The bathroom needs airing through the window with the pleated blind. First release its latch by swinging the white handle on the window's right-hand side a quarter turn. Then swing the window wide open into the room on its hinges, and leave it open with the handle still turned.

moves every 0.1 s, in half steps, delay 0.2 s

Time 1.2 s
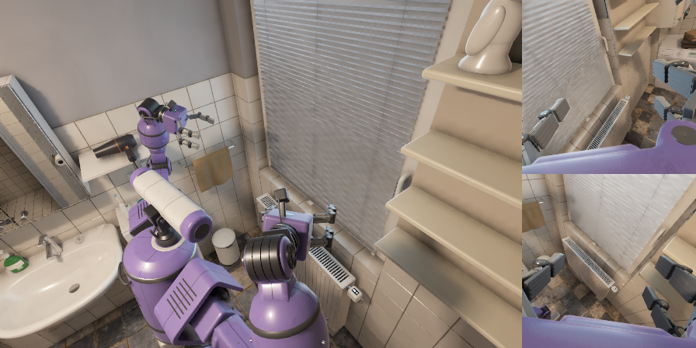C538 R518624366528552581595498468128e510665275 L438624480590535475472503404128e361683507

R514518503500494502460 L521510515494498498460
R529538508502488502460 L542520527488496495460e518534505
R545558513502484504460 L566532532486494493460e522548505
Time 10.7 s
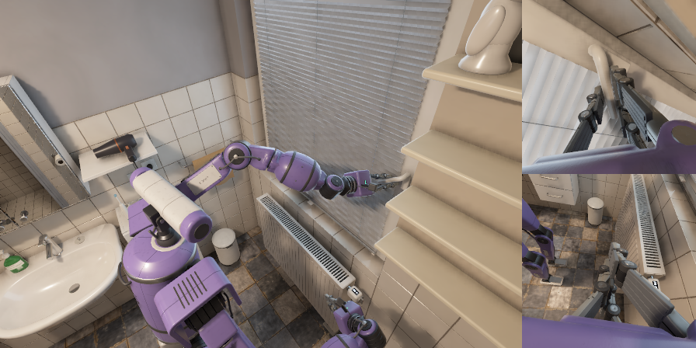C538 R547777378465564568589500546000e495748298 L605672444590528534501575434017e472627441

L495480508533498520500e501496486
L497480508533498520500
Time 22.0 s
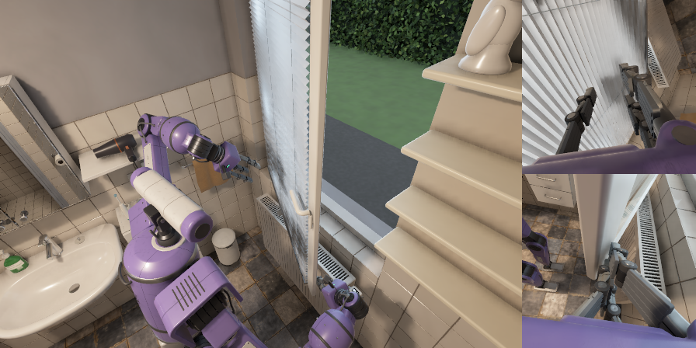C538 R536781400461566564585500552000e494753308 L474661465556575536423563489046e373625495

R419498483498480500500e471508480 L442516592507484510500
R421502487498480500500 L440520592507482510500
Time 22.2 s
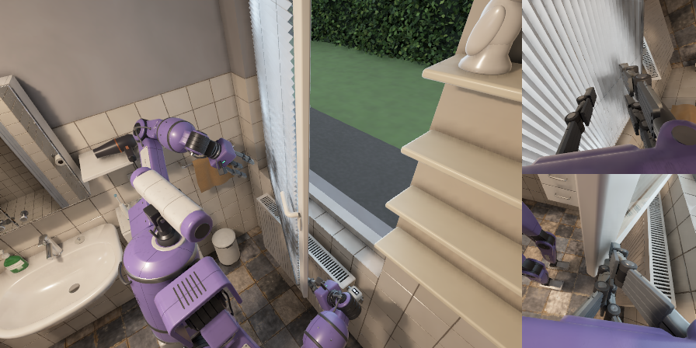C538 R527781398457566561582500558000e490754304 L468662474551576540421560486046e366631496

R421500493498480500500 L440520592506482508531
R420498495498480498500 L440520590506482508500
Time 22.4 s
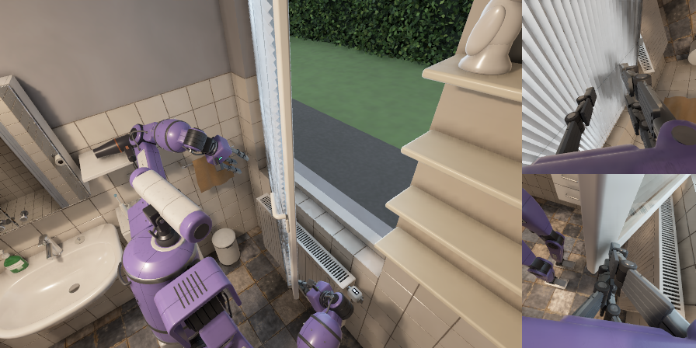C538 R516781396452567557576500565000e487755302 L460665486545577546420557482046e360638497

R418500497500480500500 L438522588506482508500
R418500499500480500500e478510497 L435524586506480506500
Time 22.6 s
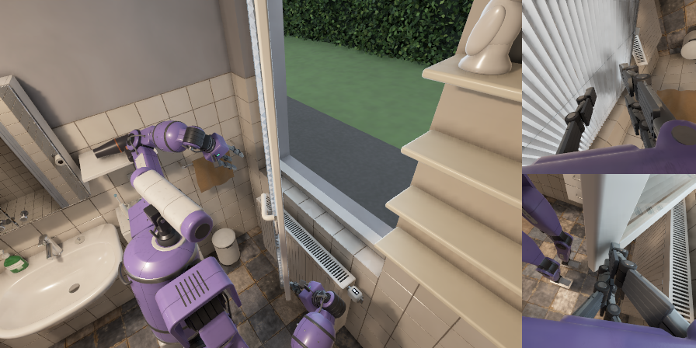C538 R507781395449568552571500570000e485755300 L453667496540577550420555478046e354644496

R420500501498480498500e478510501 L435524586504480506500
R420498503498480498500e482508503 L435526586504478506500e459544485
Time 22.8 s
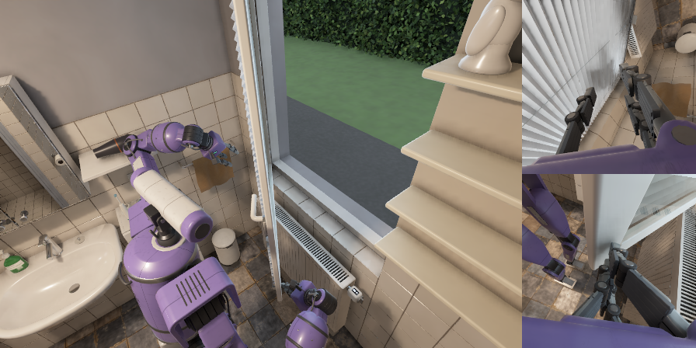C538 R500781395446568549567500574000e482756300 L448669503536577553420555475052e348649494

R420498505498480500500 L433528584506478506500
R420502507498480500500 L433532582504478506500
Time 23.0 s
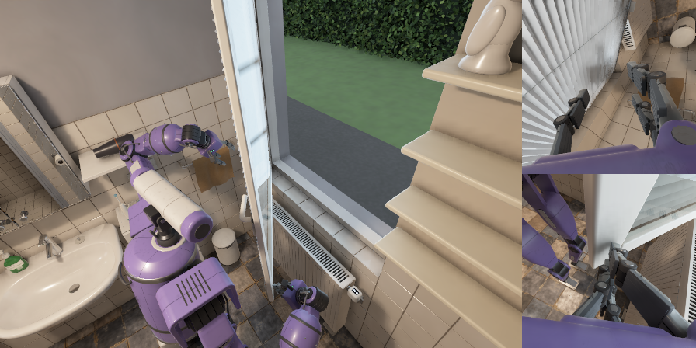C538 R489780395442569543560500580000e480757300 L439672515529577557421553469077e343654492

R420500509500482498500e506496498 L431534581504476506500
R427498511500482498500e514492495 L431534579506476504500
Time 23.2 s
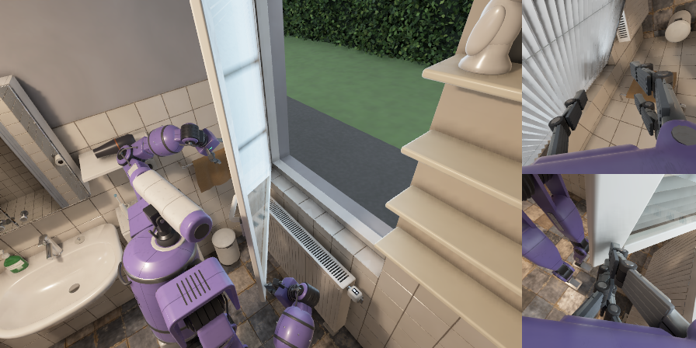C538 R480781396439570538554500584000e479758301 L432676524523577560423552463077e339658490

R434498508500484500500 L429536575504474504500e471526478
R443500510500486500500 L430536571504474504500e475522480
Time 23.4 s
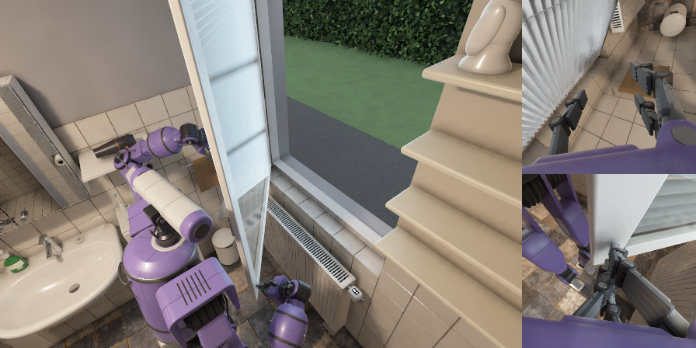C538 R474781397438571535549500587000e480757300 L427679530519576562425552459077e335661488

R448500509500488500500 L436536562504476504500e481518483
R457498511500490500500 L447528547504480502500e483512485
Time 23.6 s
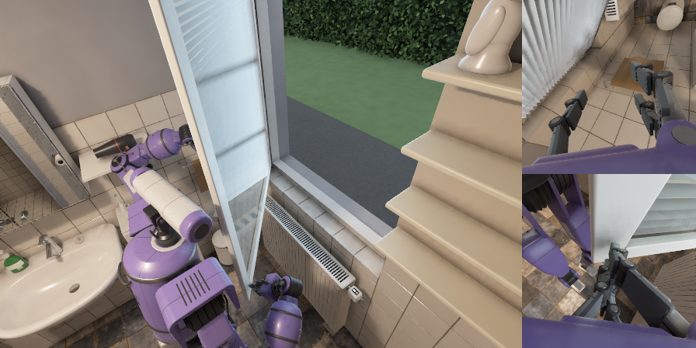C538 R467781398436571531544500590000e479758302 L419683538512576564428551453077e332664485

R462500508500492500500 L460524535502486502500e489506489
R466500506500492500500 L475516522502490502500
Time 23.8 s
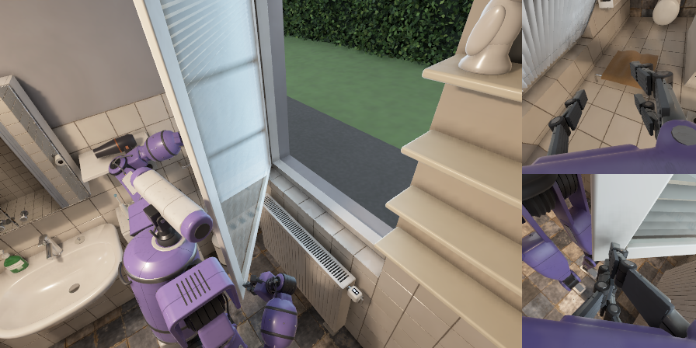C538 R461780399435571528540500592000e479759304 L413686544506575566432551448077e330665484

R472500506500492498500 L491506509
R476498508500494498500
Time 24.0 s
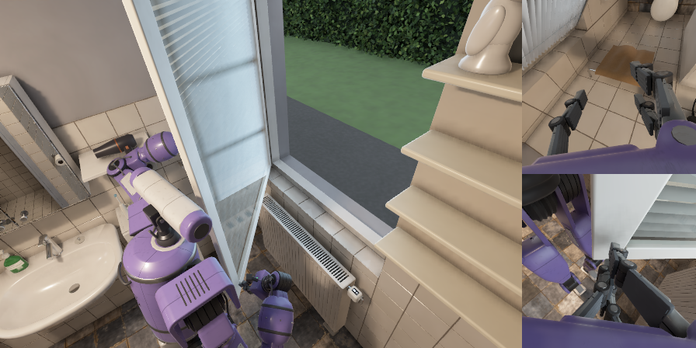C538 R457781400435571526537500593000e478760305 L409689548502575566434551445077e330666483

R478500505500496500500
R482500503500496500500
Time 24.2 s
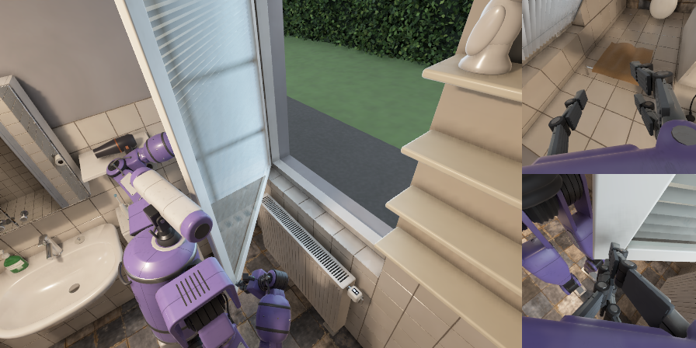C538 R454780401435572524534500594000e478761307 L408689548502574567435551444077e329666483

R486500503500496500500
R488500505
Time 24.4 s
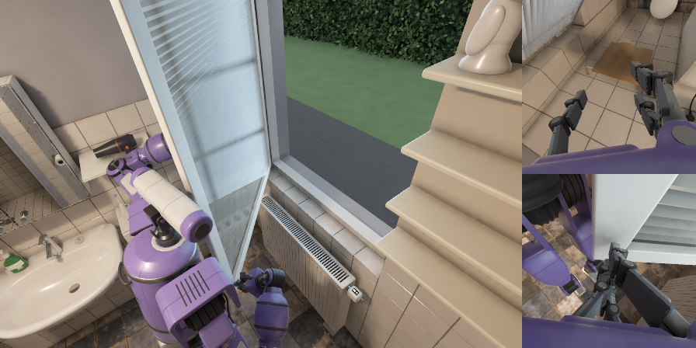C538 R452781401434572523533500594000e478761308 L408689548501574567435551444077e329666483

R490500503500498500500
R492500503500498500500
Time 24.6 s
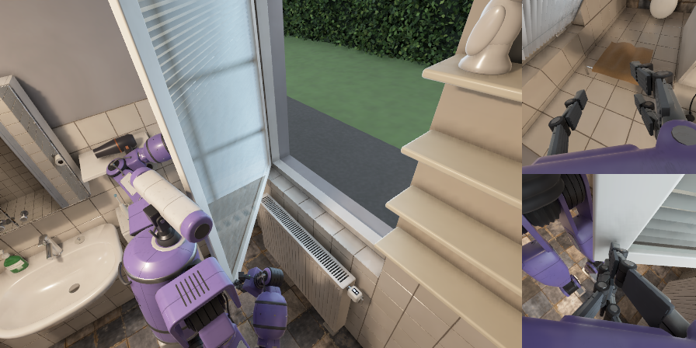C538 R450781402434572522532500595000e478761308 L408689548501574567435551444077e330666483

hold
R514500497500504500500
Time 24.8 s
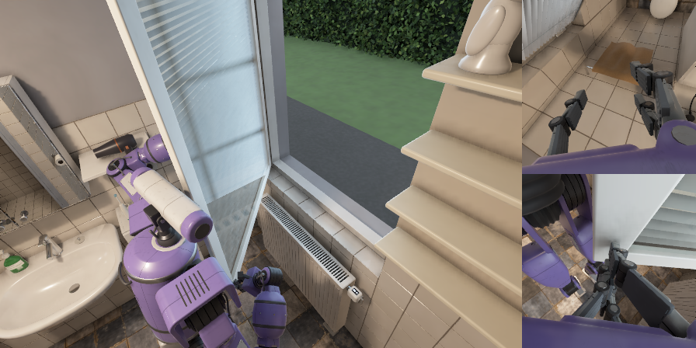C538 R450781402434572522531500595000e478762309 L408689548501574567435551444077e330666483

R538500492500508500532
R565500486500514500500
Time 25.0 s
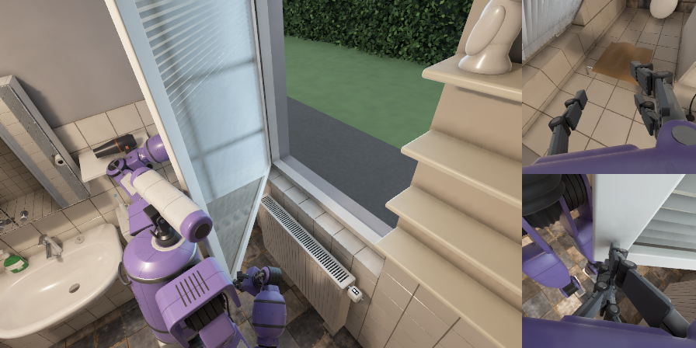C538 R449781402434572522531500595000e478761308 L408689548501574567435551444077e330666483

R589500480500520500540e510480463
R595500478500522500540e508480463 L500500500
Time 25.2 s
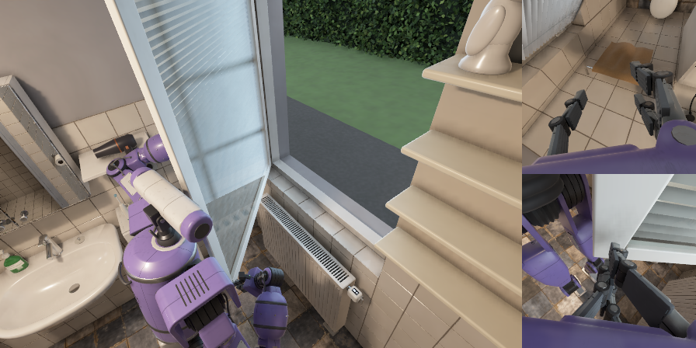C538 R457781400435572526537500593000e480760305 L408689548501574567435551444077e329666483

R585502481500520500540e508482469
R567502486500516500540
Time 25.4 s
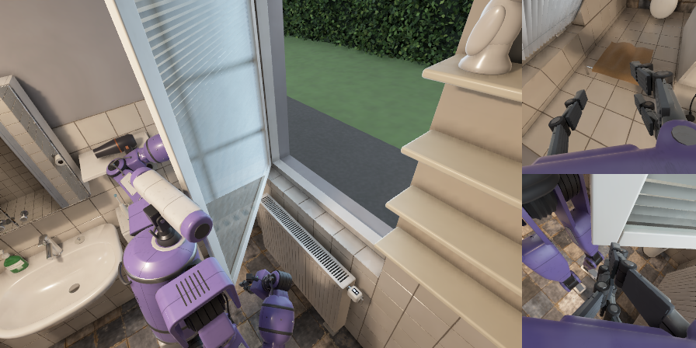C538 R465780398437572530543500590000e481757301 L408689548501574567435551445077e329666483

R550500491500512500540
R528500494498508500534
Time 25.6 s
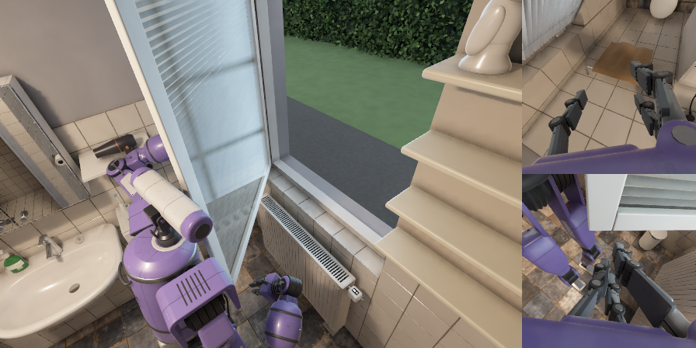C538 R474781396439572534549500587020e482756299 L408689548501574567435551445077e329666483

R510500497
hold
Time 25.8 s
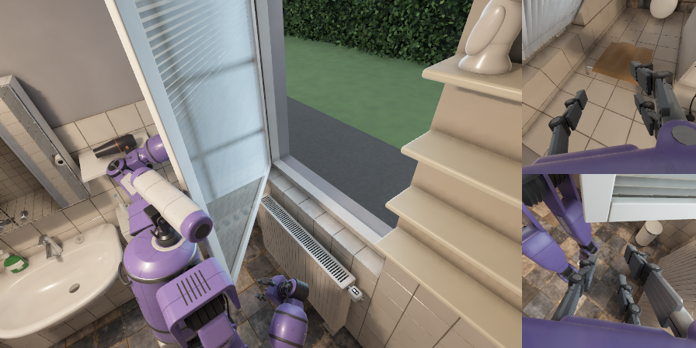C538 R479780396440572537552500585056e482755298 L408689548501574567435551445077e329666483

hold
hold
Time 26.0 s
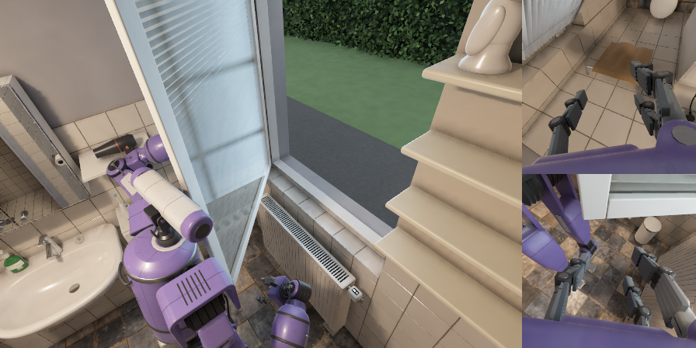C538 R479780395441572537553501585064e482755298 L408689548501574567435551444077e329666483

hold
hold
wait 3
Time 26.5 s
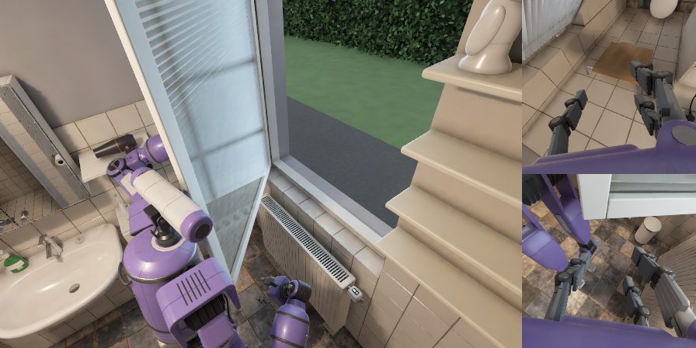C538 R479780395441572537553501585064e482755298 L408689548501574567435551444077e329666483

hold
hold
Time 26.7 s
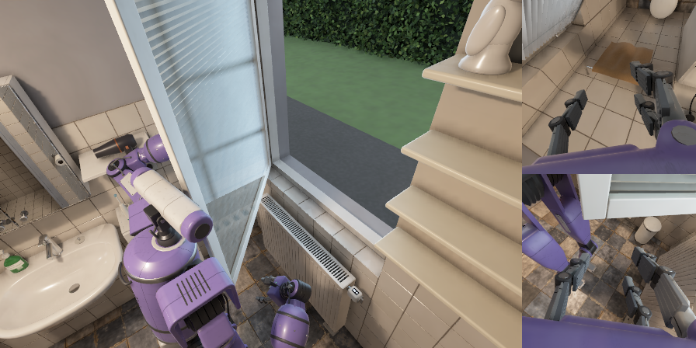C538 R479780395441572537553501585064e482755298 L408689548501574567435551444077e329666483

hold
hold
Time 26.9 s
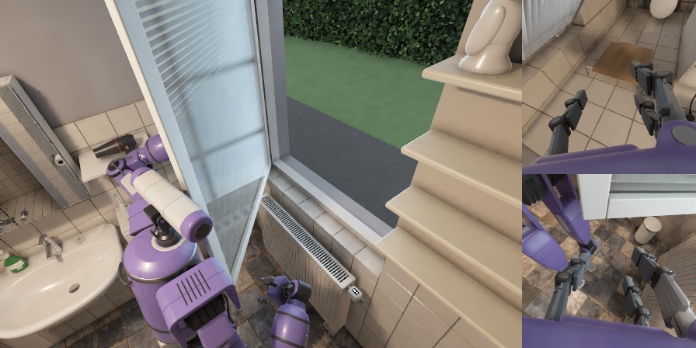C538 R479780395441572537553501585064e482755298 L408689548501574567435551444077e329666483

hold
hold
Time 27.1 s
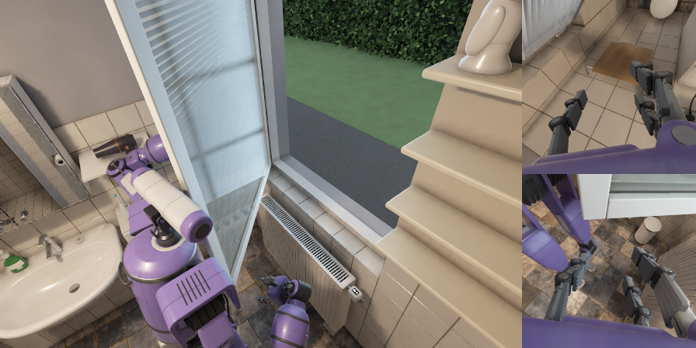C538 R479780395441572537553501585064e482755298 L408689548501574567435551444077e329666483

hold
hold
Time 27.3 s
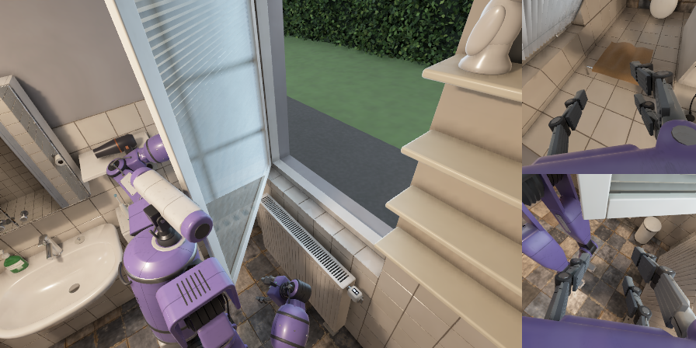C538 R479780395441572537553501585064e482755298 L408689548501574567435551444077e329666483

done
